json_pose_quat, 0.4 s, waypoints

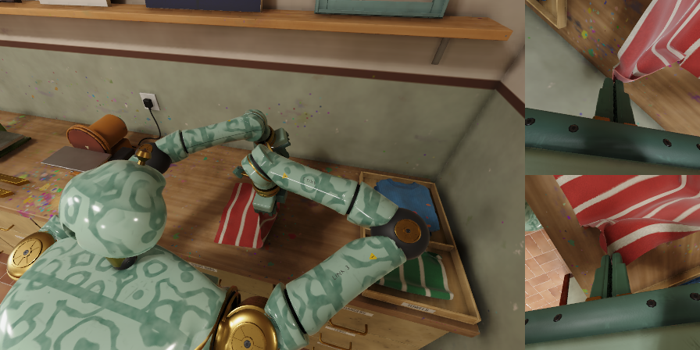R 422 -189 190, 24 -6 -97, 97 -2 24, 3. L 661 -166 198, 47 -39 -79, -18 84 -52, 2. Base. Camera -9 -299 738, 70 23 -68, 30 -95 -1
{"right": {"position": [0.422, -0.189, 0.190], "rotation": [0.106, 0.710, 0.693, 0.066], "gripper": 0.003}, "left": {"position": [0.661, -0.166, 0.198], "rotation": [0.211, -0.150, 0.934, -0.244], "gripper": 0.002}, "base": [0.000, 0.000, 0.000]}

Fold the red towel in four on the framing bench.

{"right": {"position": [0.424, -0.192, 0.188], "rotation": [0.115, 0.713, 0.690, 0.052], "gripper": 0.000}, "left": {"position": [0.662, -0.166, 0.199], "rotation": [0.250, -0.004, 0.945, -0.211], "gripper": 0.000}}
